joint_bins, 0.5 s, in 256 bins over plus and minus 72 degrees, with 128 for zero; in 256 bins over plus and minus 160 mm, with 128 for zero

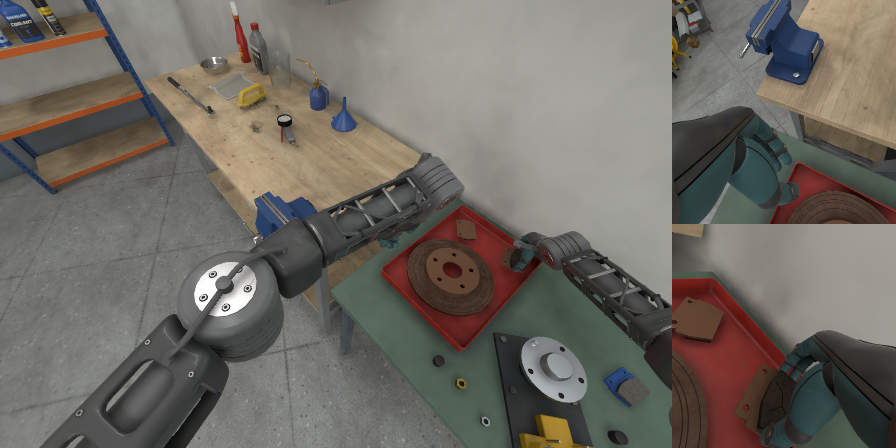R joints 67 46 -90 47 60 -37 48, 692 -517 64, 0 0 -100, 88 -47 0, 66, tips 15 6 125, 23 89 125, 6 86 125, -10 43 56. L joints 86 -17 -92 36 75 -89 153, 634 -126 240, 24 -44 -86, 4 -89 46, 23, tips 15 -28 124, 20 -66 126, 3 -66 126, -12 -66 122. Torso joints 442. Base. Camera 234 5 779, 61 4 -79, 7 -100 0

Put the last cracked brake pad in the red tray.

122 123 130 119 128 137 128 137 128 128 128 128 128 128 128 128 128 128 128 128 128 128 128 128 128 128 128 60 128 128 128 128 128 128 128 128 128 128 128 128 128 128 128 128
